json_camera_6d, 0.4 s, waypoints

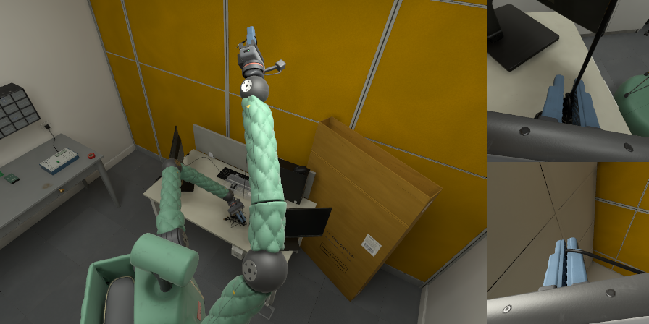R 24 -414 888, -4 -97 25, 35 22 91, 2. L -2 413 1977, 53 83 -14, -81 45 -38, 12. Camera 1793, 3 -72 -69
{"right": {"position": [0.024, -0.414, 0.888], "rotation": [0.937, -0.125, -0.328, 0.348, 0.218, 0.912], "gripper": 0.002}, "left": {"position": [-0.002, 0.413, 1.977], "rotation": [0.256, -0.321, -0.912, -0.807, 0.449, -0.384], "gripper": 0.012}}

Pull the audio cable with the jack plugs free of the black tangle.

{"right": {"position": [0.025, -0.416, 0.885], "rotation": [0.934, -0.129, -0.334, 0.355, 0.216, 0.910], "gripper": 0.000}, "left": {"position": [-0.001, 0.414, 1.977], "rotation": [0.257, -0.319, -0.912, -0.807, 0.448, -0.385], "gripper": 0.010}}
